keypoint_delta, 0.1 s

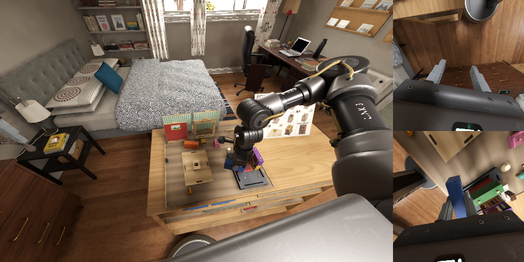R 174 552 313, -1 100 1, 22 0 98, 25. L -445 257 182, 0 100 0, -18 0 -98, 59. Base. Head -15 47. Camera 719, 0 73 69, 100 0 0

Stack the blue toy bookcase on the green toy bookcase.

R515469521500499527502500473 L500500500 B500500500
